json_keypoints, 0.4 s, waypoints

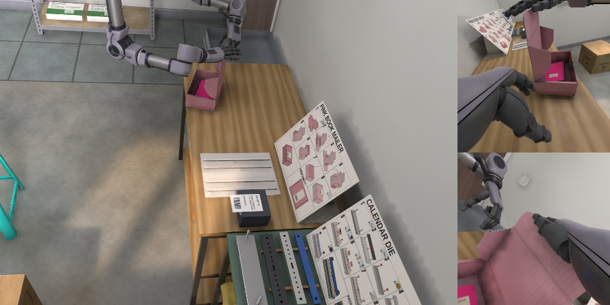R 450 -30 1001, 27 40 -88, 50 72 48, 30, tips 56 104 74, 30 143 97, 5 153 102, -20 145 97, -44 119 89. L 373 196 933, -30 -27 -91, -68 74 1, 79, tips 15 0 125, 25 -93 126, 5 -94 125, -11 -40 65, -27 -37 59. Base. Camera 940 -1434 2039, -17 66 -73, 91 39 14
{"right": {"points": [417.4, -78.0, 1105.9, 437.5, -48.0, 988.8, 462.3, -12.1, 1012.8], "thumb": [55.7, 103.7, 74.4], "index": [30.3, 143.4, 97.0], "middle": [5.0, 153.4, 101.9], "ring": [-20.1, 144.5, 97.5], "little": [-43.7, 119.4, 88.8]}, "left": {"points": [409.1, 227.9, 1042.9, 339.1, 232.5, 933.7, 406.1, 159.7, 932.5], "thumb": [15.2, 0.4, 125.3], "index": [24.7, -93.2, 125.7], "middle": [5.0, -94.0, 125.5], "ring": [-11.3, -40.1, 65.3], "little": [-27.0, -37.4, 58.7]}, "base": [0.0, 0.0, 0.000]}

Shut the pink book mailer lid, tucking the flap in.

{"right": {"points": [395.9, -83.1, 1095.7, 416.2, -53.1, 978.6, 441.0, -17.2, 1002.7], "thumb": [55.8, 103.7, 74.4], "index": [30.3, 144.5, 95.9], "middle": [5.0, 153.0, 102.3], "ring": [-20.5, 144.2, 97.6], "little": [-44.7, 121.7, 85.5]}, "left": {"points": [482.1, 203.9, 1035.3, 397.3, 195.6, 937.7, 467.0, 127.4, 931.8], "thumb": [15.1, -1.7, 126.0], "index": [24.9, -92.3, 125.8], "middle": [5.0, -92.2, 125.5], "ring": [-11.3, -40.5, 65.1], "little": [-27.0, -38.4, 58.9]}, "base": [0.1, -0.3, 0.000]}
